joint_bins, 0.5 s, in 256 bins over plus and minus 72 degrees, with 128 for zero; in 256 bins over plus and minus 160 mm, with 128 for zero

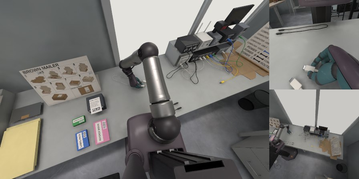R joints -6 70 20 73 151 -96 56, 449 35 14, -8 -67 -74, -99 11 1, 4, tips 16 33 124, 15 61 125, 7 44 67, -10 41 59, -21 40 54. Torso joints 682. Base. Head -6 61. Camera 8 147 750, 48 -5 -87, -11 -99 0

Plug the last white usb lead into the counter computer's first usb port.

128 117 129 133 128 122 127 0 128 132 127 129 124 127 128 129 126 128 129 126 128 129 127 128 128 128 128 128 128
